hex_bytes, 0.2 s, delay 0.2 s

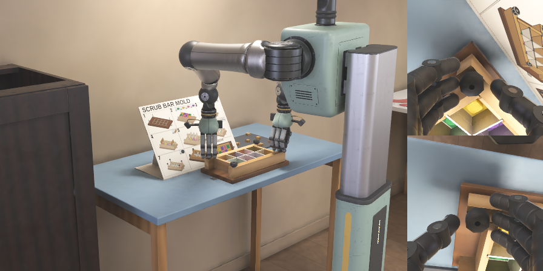R 318 716 2262, -2 100 1, -57 0 -82, 35, tips 0 -26 145, 23 24 146, 0 26 146, -23 24 146. L 18 715 2183, 1 100 0, 2 0 100, 34, tips 0 26 145, 23 -25 146, 0 -26 147, -23 -24 146. Base. Camera 1638, 0 28 96, 100 1 0

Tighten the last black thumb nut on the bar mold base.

7F4801800803804297B9E80080080080080080080080080080080080080B7FA7FE8148052B4BB2800800800800800800800800800800800800800800800
